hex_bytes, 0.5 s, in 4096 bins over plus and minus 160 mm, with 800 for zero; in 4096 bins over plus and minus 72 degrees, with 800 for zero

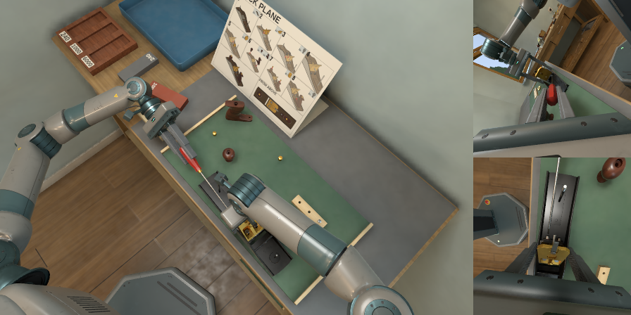R 22 963 219, 0 100 0, 77 0 64, 78. L -146 924 400, 61 28 -74, -62 75 -22, 24. Base. Camera 1012, 0 92 40, 100 0 0

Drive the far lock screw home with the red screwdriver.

8008008008008008007857F37E57FD8048101A7FF7800800800
